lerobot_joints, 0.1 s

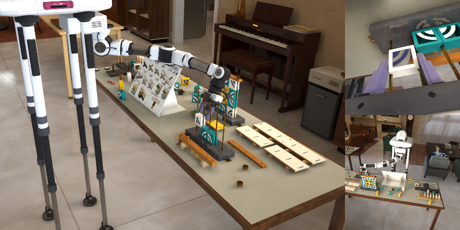R joints 32 85 89 44 70 93 -76, 554 -558 123, -42 1 -91, 0 -100 -1, 53. Torso joints 683. Base. Camera -381 -1891 883, 45 79 -43, 87 -49 2
{"j1.pos": 32.0, "j2.pos": 84.6, "j3.pos": 89.2, "j4.pos": 43.6, "j5.pos": 70.5, "j6.pos": 93.2, "j7.pos": -75.9, "grip.pos": 48, "t1.pos": 682.6, "forward.pos": 0.0, "left.pos": 0.0, "turn_left.pos": 0.0}

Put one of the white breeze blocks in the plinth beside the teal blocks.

{"j1.pos": 32.7, "j2.pos": 83.0, "j3.pos": 89.8, "j4.pos": 42.0, "j5.pos": 71.1, "j6.pos": 92.0, "j7.pos": -74.5, "grip.pos": 40, "t1.pos": 682.6, "forward.pos": 0.0, "left.pos": 0.0, "turn_left.pos": 0.0}
